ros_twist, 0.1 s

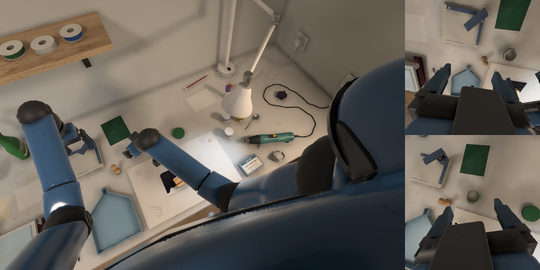R 570 21 141, 51 25 -82, 44 -90 0, 94. L 603 211 218, 0 0 -100, 0 -100 0, 94. Camera 89 -31 929, 44 -23 -87, -47 -88 0

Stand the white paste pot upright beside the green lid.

right_twist: {linear: {x: 0.000, y: 0.000, z: -0.081}, angular: {x: 0.00, y: 0.00, z: 0.00}}
right_gripper: {position: 0.094}
left_twist: {linear: {x: 0.004, y: 0.001, z: -0.086}, angular: {x: 0.00, y: 0.00, z: 0.00}}
left_gripper: {position: 0.094}
